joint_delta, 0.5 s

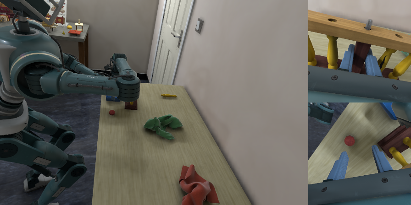R joints 95 37 -95 114 -87 86 -48, 399 -112 111, 0 0 -100, 82 57 1, 50. L joints 45 27 -74 104 -24 -46 -104, 551 -20 82, 88 -44 -17, -44 -90 0, 23. Torso joints 279. Base. Camera 10 -951 696, 52 66 -54, 84 -51 17

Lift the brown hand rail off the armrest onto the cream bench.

R576320529186591575727502 L499499500500499499500478 B500500500
